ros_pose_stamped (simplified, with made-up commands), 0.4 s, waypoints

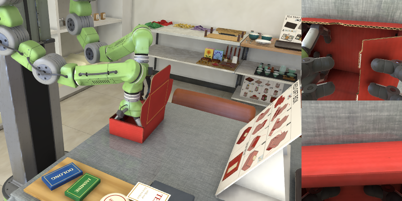R 500 -43 0, 0 0 -100, -100 -4 0, 30, tips 19 -23 130, 18 23 130, -18 23 131, -18 -23 130. L 477 58 102, 15 -24 -96, -7 97 -25, 44, tips 18 31 131, 18 -29 131, -18 -30 131, -18 30 131. Base. Camera 948 -791 551, -40 81 -42, 88 47 6
right_pose: {position: {x: 0.5005, y: -0.0432, z: 0.0003}, orientation: {x: -0.721, y: 0.693, z: 0.001, w: 0.002}}
right_gripper: {position: 0.0305}
right_thumb: {thumb_x: 0.0186, thumb_y: -0.0231, thumb_z: 0.1305}
right_index: {index_x: 0.0184, index_y: 0.0234, index_z: 0.1304}
right_middle: {middle_x: -0.0184, middle_y: 0.0229, middle_z: 0.1305}
right_ring: {ring_x: -0.0184, ring_y: -0.0234, ring_z: 0.1305}
left_pose: {position: {x: 0.4770, y: 0.0581, z: 0.1022}, orientation: {x: -0.043, y: 0.989, z: -0.124, w: 0.071}}
left_gripper: {position: 0.0441}
left_thumb: {thumb_x: 0.0177, thumb_y: 0.0308, thumb_z: 0.1307}
left_index: {index_x: 0.0184, index_y: -0.0293, index_z: 0.1309}
left_middle: {middle_x: -0.0184, middle_y: -0.0296, middle_z: 0.1308}
left_ring: {ring_x: -0.0184, ring_y: 0.0300, ring_z: 0.1305}
base: {forward: 0.0000, left: 0.0000, turn_left: 0.000}

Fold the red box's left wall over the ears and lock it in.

right_pose: {position: {x: 0.4972, y: -0.0437, z: -0.0130}, orientation: {x: -0.723, y: 0.691, z: 0.001, w: -0.001}}
right_gripper: {position: 0.0342}
right_thumb: {thumb_x: 0.0186, thumb_y: -0.0233, thumb_z: 0.1306}
right_index: {index_x: 0.0184, index_y: 0.0269, index_z: 0.1353}
right_middle: {middle_x: -0.0184, middle_y: 0.0276, middle_z: 0.1339}
right_ring: {ring_x: -0.0184, ring_y: -0.0242, ring_z: 0.1318}
left_pose: {position: {x: 0.4776, y: 0.0677, z: 0.1021}, orientation: {x: -0.043, y: 0.988, z: -0.127, w: 0.071}}
left_gripper: {position: 0.0431}
left_thumb: {thumb_x: 0.0187, thumb_y: 0.0291, thumb_z: 0.1304}
left_index: {index_x: 0.0184, index_y: -0.0296, index_z: 0.1310}
left_middle: {middle_x: -0.0184, middle_y: -0.0304, middle_z: 0.1311}
left_ring: {ring_x: -0.0184, ring_y: 0.0299, ring_z: 0.1307}
base: {forward: 0.0000, left: -0.0001, turn_left: 0.000}
